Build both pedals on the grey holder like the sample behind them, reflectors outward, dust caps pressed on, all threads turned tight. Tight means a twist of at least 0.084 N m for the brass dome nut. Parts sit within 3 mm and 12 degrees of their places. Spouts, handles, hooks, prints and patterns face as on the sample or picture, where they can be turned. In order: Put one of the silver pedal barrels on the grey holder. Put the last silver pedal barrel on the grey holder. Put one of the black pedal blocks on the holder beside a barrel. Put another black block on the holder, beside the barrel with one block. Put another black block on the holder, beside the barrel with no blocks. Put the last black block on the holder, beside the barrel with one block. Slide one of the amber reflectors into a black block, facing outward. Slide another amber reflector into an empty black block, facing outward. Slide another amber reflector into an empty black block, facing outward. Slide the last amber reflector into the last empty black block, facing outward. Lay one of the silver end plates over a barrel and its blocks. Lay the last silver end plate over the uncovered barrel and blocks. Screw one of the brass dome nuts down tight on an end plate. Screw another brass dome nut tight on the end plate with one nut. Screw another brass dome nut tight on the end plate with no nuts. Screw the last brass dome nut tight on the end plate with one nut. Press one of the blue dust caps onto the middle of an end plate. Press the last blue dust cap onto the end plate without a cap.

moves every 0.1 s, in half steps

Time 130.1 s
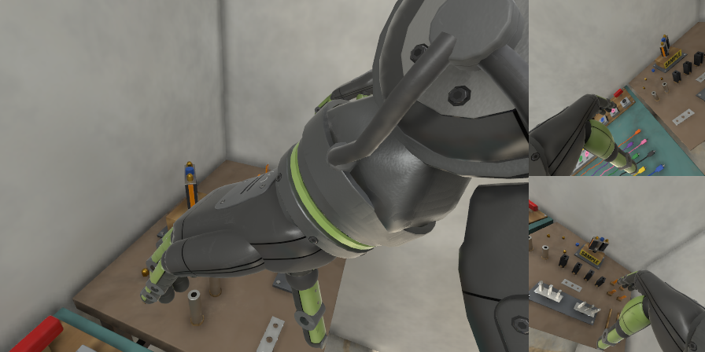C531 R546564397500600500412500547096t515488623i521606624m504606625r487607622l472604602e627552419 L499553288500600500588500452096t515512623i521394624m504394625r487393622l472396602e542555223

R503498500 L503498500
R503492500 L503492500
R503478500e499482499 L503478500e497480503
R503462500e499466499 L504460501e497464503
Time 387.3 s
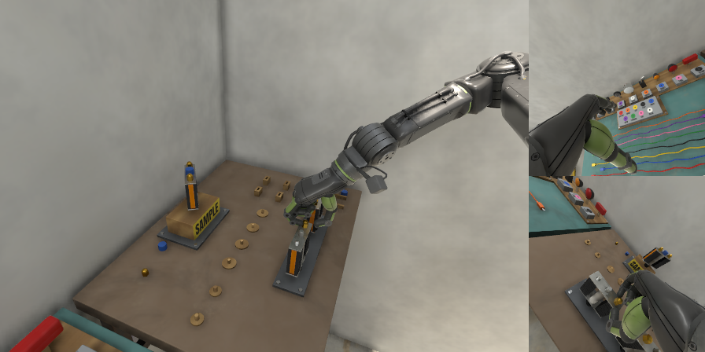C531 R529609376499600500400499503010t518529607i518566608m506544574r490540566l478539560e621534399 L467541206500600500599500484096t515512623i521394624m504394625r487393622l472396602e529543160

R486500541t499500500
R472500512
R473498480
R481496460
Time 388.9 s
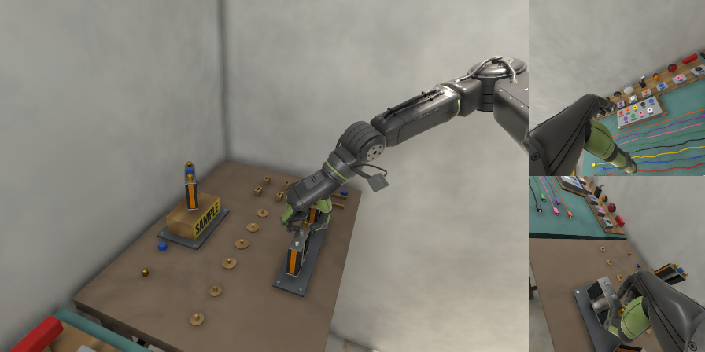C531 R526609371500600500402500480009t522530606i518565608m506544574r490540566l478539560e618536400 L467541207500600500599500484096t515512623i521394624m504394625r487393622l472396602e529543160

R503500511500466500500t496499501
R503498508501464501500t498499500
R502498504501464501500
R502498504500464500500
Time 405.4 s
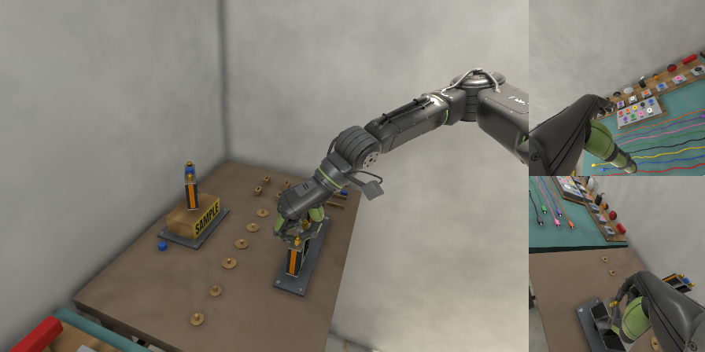C531 R520608362499600497402498480002t518533607i519557608m507545563r490543556l478542551e612543401 L467540207500600500599500484096t515512623i521394624m504394625r487393622l472396602e528543160

R500498500501530501500
R500498500501530501500
R499498499500528500500
R497498500500518500500
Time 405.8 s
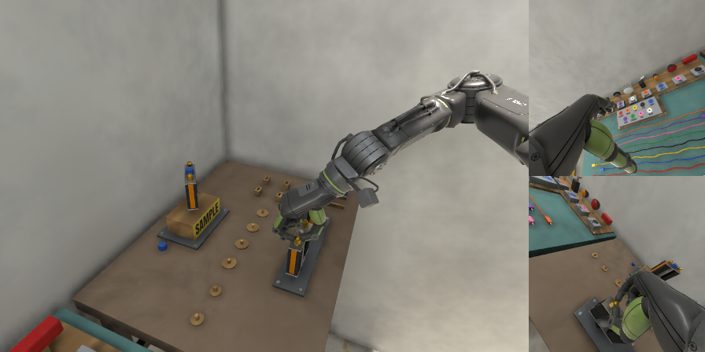C531 R521608362498600498400498503002t518533607i519556608m507545563r490543556l478542551e611544401 L467540207500600500599500484096t515512623i521394624m504394625r487393622l472396602e528543160

hold
hold
R500498500
hold
hold
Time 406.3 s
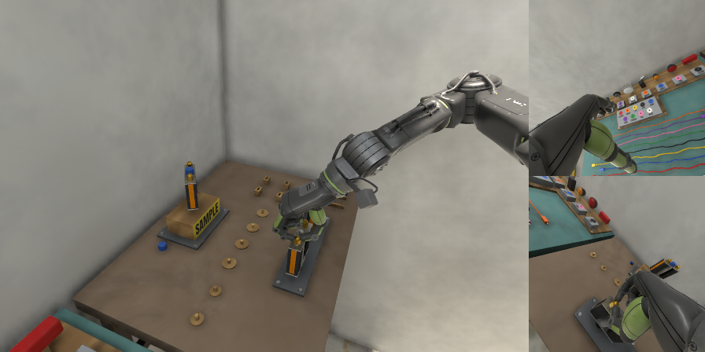C531 R521608362498600498400498504002t518533607i519556608m507545563r490543556l478542551e611544402 L467541207500600500599500484096t515512623i521394624m504394625r487393622l472396602e528543160

hold
R501498499
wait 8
Rt500505498i501494497
Rt500501500i500499500
Rt500498500i500502500
Rt500496500i500504500
Rt500494499i499508499m500499502r500499502l500499501
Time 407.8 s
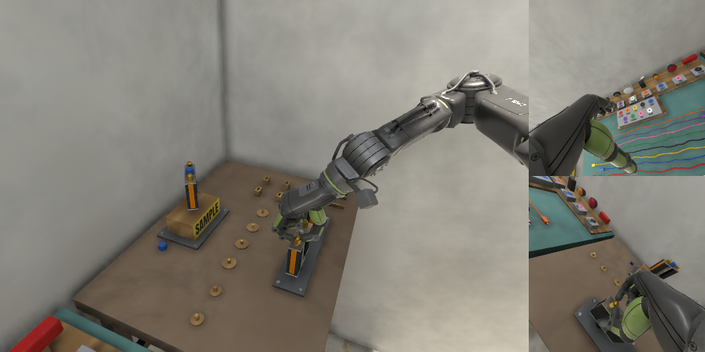C531 R521608362498600498400498504007t518530607i518560608m507545563r490543556l478542551e611544401 L467541207500600500599500484096t515512623i521394624m504394625r487393622l472396602e529543160

R503498500t499494500m500499506r500498504l500499502
Rt499500500m500500507r501497505l501498505
Rt500502500i500501500m500500506r500499506l501499503
R501500499501500499500m500500505l501499505
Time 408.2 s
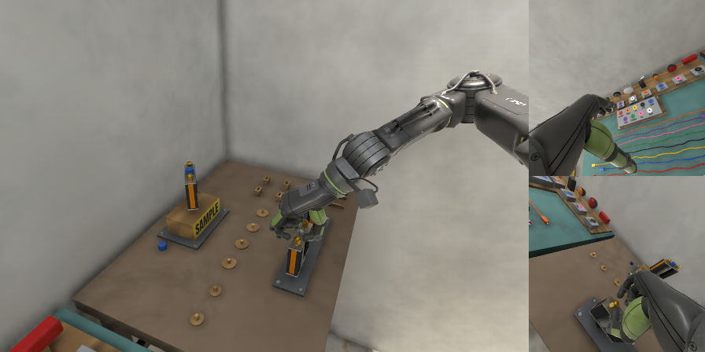C531 R521608362498600498400498504011t517528607i518565608m507544570r490540562l478540555e611544401 L467541207500600500599500484096t515512623i521394624m504394625r487393622l472396602e529543160

R501504496503500497500m500499504r500500504
R501504487503500497500r500500502l501499503
R502502469r500500502l500500501
R506498470m500500501l500500501
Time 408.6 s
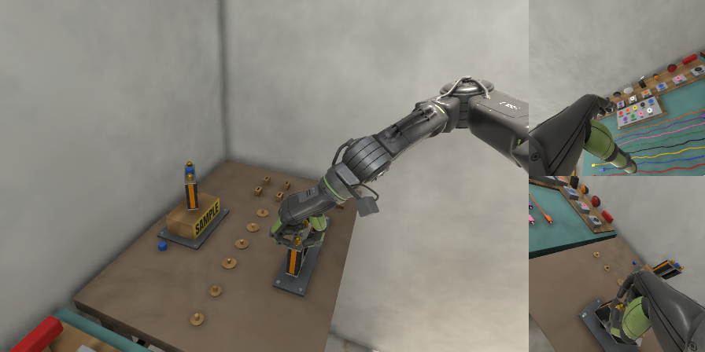C531 R521609358500600499400500504010t518529606i518565608m507543574r490540565l479539559e608547402 L467541207500600500599500484096t515512623i521394624m504394625r487393622l472396602e529543160

R520498497l500500501
R525498526
R513498545
R493500548
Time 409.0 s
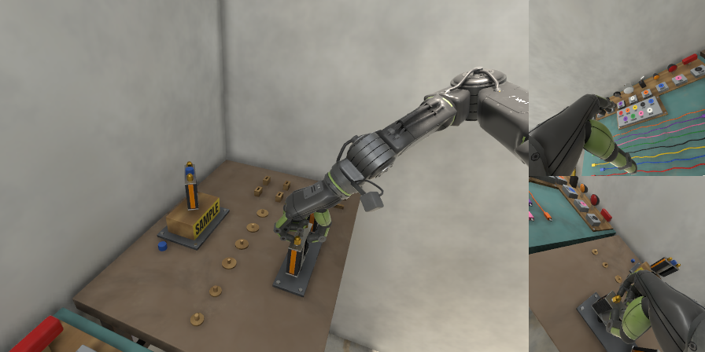C531 R523609364500600500400500504011t518529606i518567608m507543574r490541566l479539560e612542401 L467541207500600500599500484096t515512623i521394624m504394625r487393622l472396602e529543160

R477500528i500496499
R469498498i500499500
R475498468
R492498454
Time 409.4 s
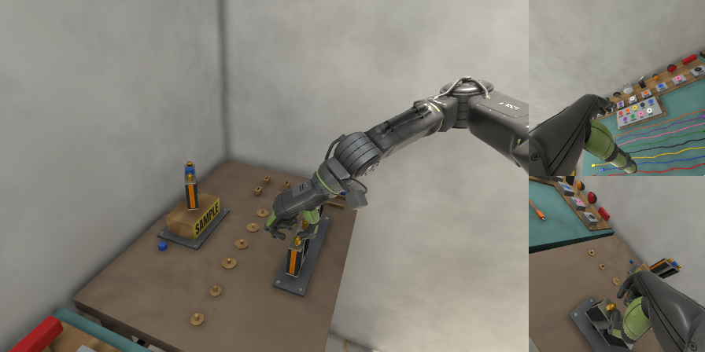C531 R518609363500600500400500504010t512528607i518565608m507543574r490541566l479539560e608547402 L467540208500600500599500484096t515512623i521394624m504394625r487393622l472396602e528543160

R513496449t503501500
R526498458t507501500
R529496489t507502499
R526498525t502501500
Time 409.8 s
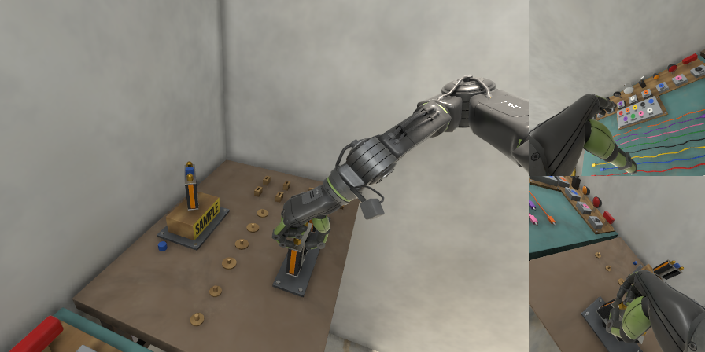C531 R522609358499600500400499504010t518529607i518565608m507543574r490541566l479539560e609546402 L467541207500600500599500484096t515512623i521394624m504394625r487393622l472396602e529543160

R513498548t500500499
R494500547t499500500
R478500529t499500500
R470498499
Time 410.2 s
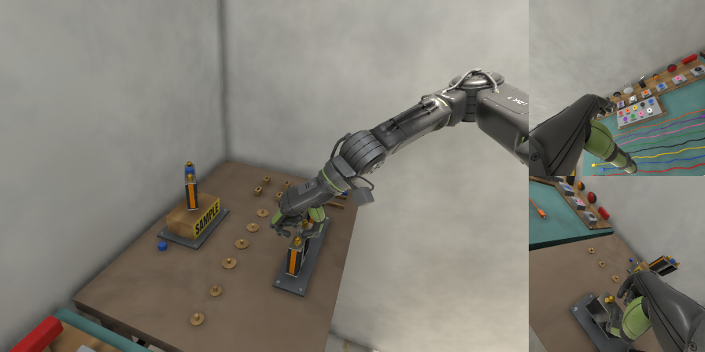C531 R520609366500600499400500504010t518529606i518565608m507543574r490541566l479539560e611543401 L467540207500600500599500484096t515512623i521394624m504394625r487393622l472396602e529543160

R474496470
R492496454
R513498449
R526498458t507502499
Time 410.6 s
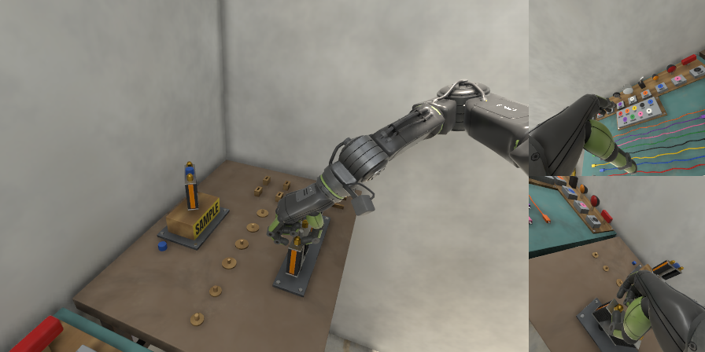C531 R520609358499600499400499504011t515528607i518565608m507543574r490541566l479539560e607548402 L467540208500600500599500484096t515512623i521394624m504394625r487393622l472396602e528543160

R531498491t507503498
R528498523t502501500
R511498546t500499500
R493500548t499499500
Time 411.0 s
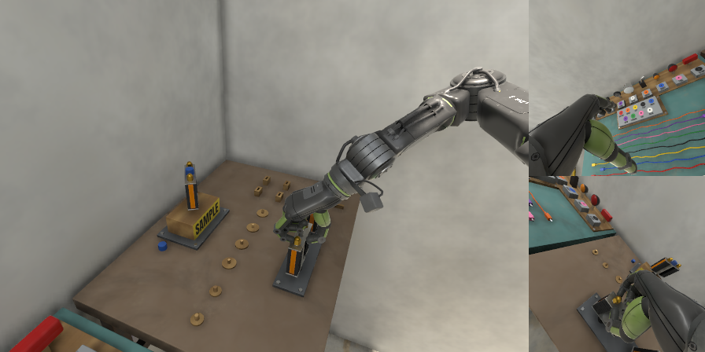C531 R523609363500600500400500504010t518529606i518566608m507543574r490541566l479539560e612542401 L467541207500600500599500484096t515512623i521394624m504394625r487393622l472396602e529543160

R478500532t499500500i500497499
R472498498i500499499
R475496468
R492496454
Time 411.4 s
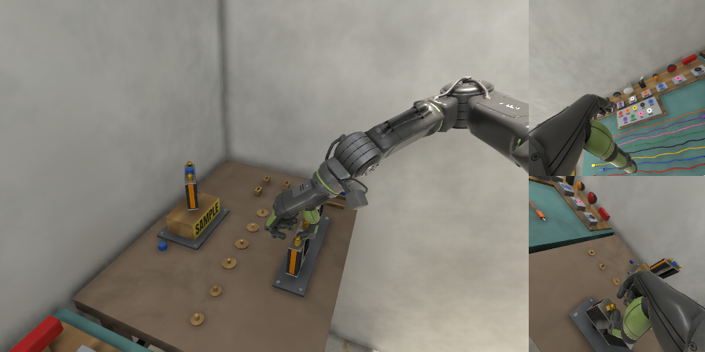C531 R518609363500600500400500504010t512528607i518564607m507543574r490541566l479539560e608547402 L467540208500600500599500484096t515512623i521394624m504394625r487393622l472396602e528543160

R510496449
R524498457
R531498491t507502498
R528498526t502501499
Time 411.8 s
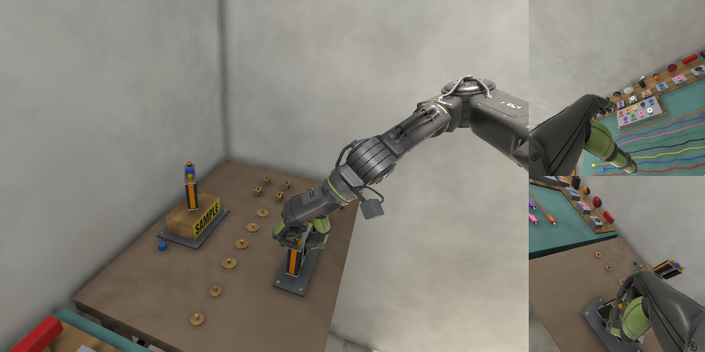C531 R523609359500600500400500504009t519529606i518564607m507543574r490541566l479539560e609546402 L467541207500600500599500484096t515512623i521394624m504394625r487393622l472396602e529543160

R513498548t499500500
R493498548
R478500529
R470498499i500499500
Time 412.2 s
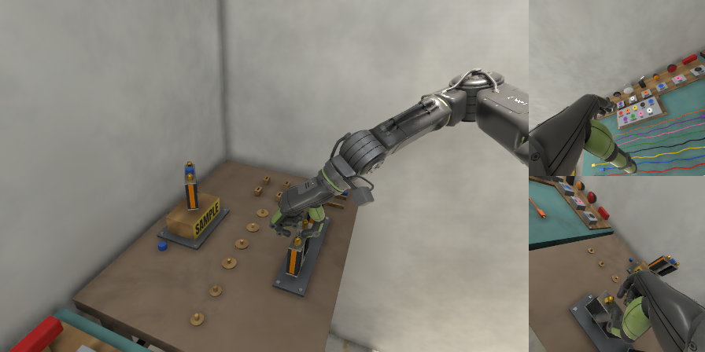C531 R520609366500600499400500504009t517529606i518565607m507543574r490541566l479539560e611543401 L467540207500600500599500484096t515512623i521394624m504394625r487393622l472396602e529543160

R475498468
R490496452
R513496449t503500500
R527498457t507500500
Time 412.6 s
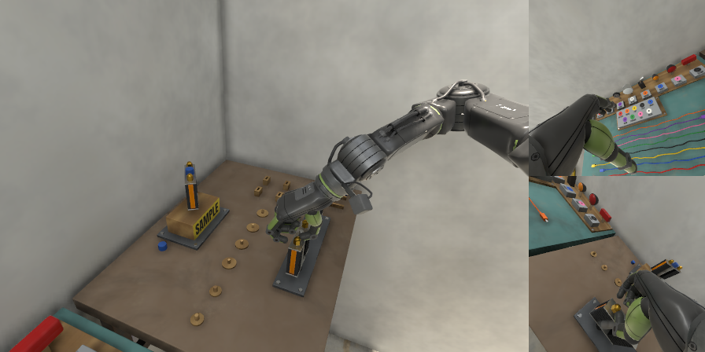C531 R519609361500600500400500504010t508529607i518564608m507543574r490541566l479539560e607548402 L467540209500600500599500484096t515512623i521394624m504394625r487393622l472396602e528543160

R535498481t512501499
R526498522t504500499
R511498546t501500500
R493500548
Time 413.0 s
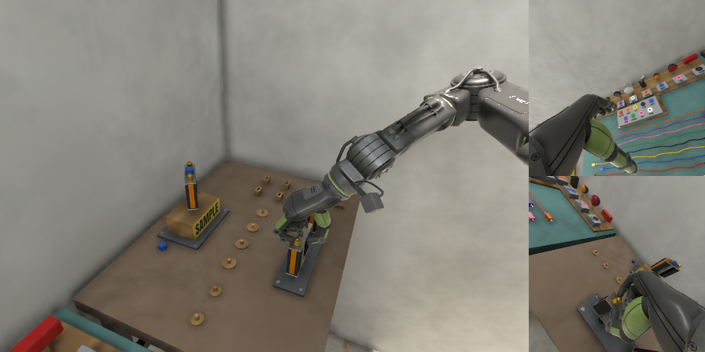C531 R523609363500600500400500504010t519529606i517566608m507543574r490541566l479539560e611542401 L467541206500600500599500484096t515512623i521394624m504394625r487393622l472396602e529543160

R478500532
R472498501t499500500
R477498470
R492496454
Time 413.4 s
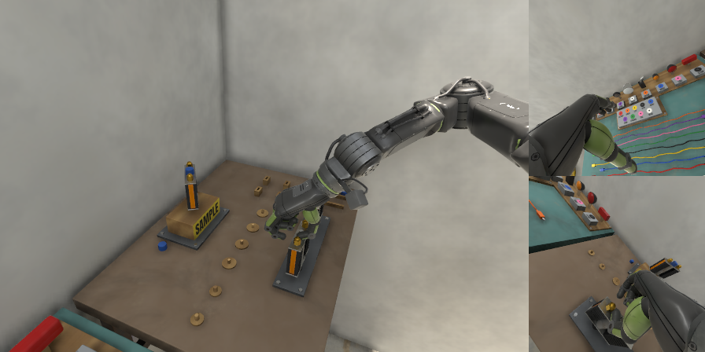C531 R518609363500600500400500504010t512529607i518565608m507543574r490541566l479539560e608547402 L467540208500600500599500484096t515512623i521394624m504394625r487393622l472396602e528543160

R510496449
R524498457
R531496488t508502499
R526498525t502501500
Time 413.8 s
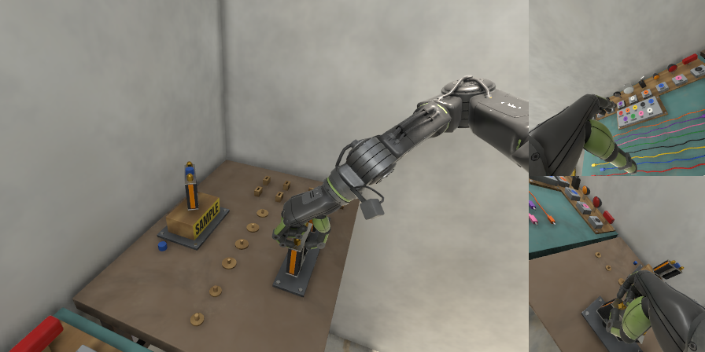C531 R522609358500600500400500504009t518529606i518565608m507543574r490541566l479539560e609546402 L467541207500600500599500484096t515512623i521394624m504394625r487393622l472396602e529543160

R513498548
R501498548t499500500
R501500528
hold
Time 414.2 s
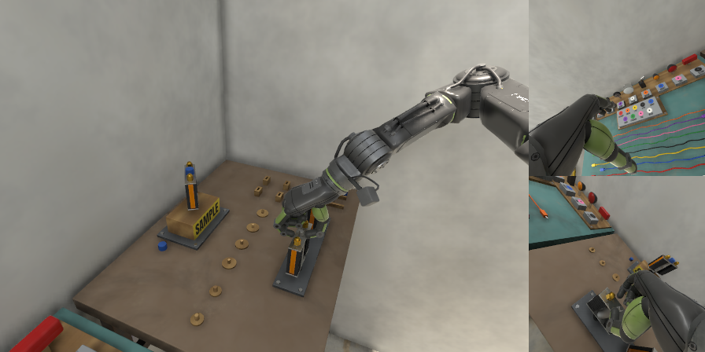C531 R523609366500600499400500504009t518530606i518565608m507543574r490541566l479539560e613540401 L467541207500600500599500484096t515512623i521394624m504394625r487393622l472396602e529543160

R503498500
hold
hold
R501498499
